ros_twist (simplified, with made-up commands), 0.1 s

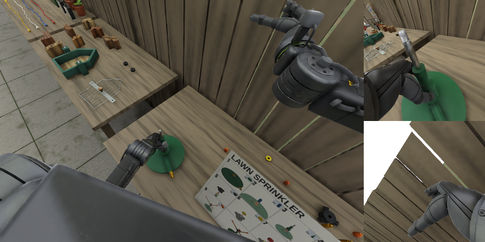R 568 -33 600, 68 73 1, 73 -68 5, 81, tips 13 -10 103, 18 89 104, 3 90 105, -11 90 102, -24 88 86. L 395 209 95, 19 -38 -90, -79 -61 9, 31, tips 12 -16 104, 20 -58 105, 4 -60 105, -9 -36 47, -18 -35 43. Base. Camera 120 24 769, 52 18 -83, 33 -94 0

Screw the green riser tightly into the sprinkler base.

right_twist: {linear: {x: 0.000, y: 0.000, z: 0.000}, angular: {x: 0.00, y: 0.00, z: 0.00}}
right_gripper: {position: 0.081}
right_thumb: {thumb_x: 0.000, thumb_y: 0.000, thumb_z: 0.000}
right_index: {index_x: 0.000, index_y: 0.000, index_z: 0.000}
right_middle: {middle_x: 0.000, middle_y: 0.000, middle_z: 0.000}
right_ring: {ring_x: 0.000, ring_y: 0.000, ring_z: 0.000}
right_little: {little_x: 0.000, little_y: 0.000, little_z: 0.000}
left_twist: {linear: {x: -0.005, y: 0.008, z: -0.020}, angular: {x: 0.03, y: -0.08, z: 0.00}}
left_gripper: {position: 0.016}
left_thumb: {thumb_x: 0.000, thumb_y: 0.000, thumb_z: 0.000}
left_index: {index_x: 0.000, index_y: 0.000, index_z: 0.000}
left_middle: {middle_x: 0.000, middle_y: 0.000, middle_z: 0.000}
left_ring: {ring_x: 0.000, ring_y: 0.000, ring_z: 0.000}
left_little: {little_x: 0.000, little_y: 0.000, little_z: 0.000}
cmd_vel: {linear: {x: 0.000, y: 0.000}, angular: {z: 0.00}}
